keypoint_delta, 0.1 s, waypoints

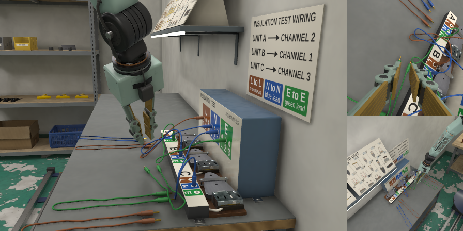R -83 262 839, 5 86 50, 82 -33 48, 21. Base. Camera 404, 0 24 97, 100 -1 0

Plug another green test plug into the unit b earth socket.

R500516477488478537496482523 B500500500
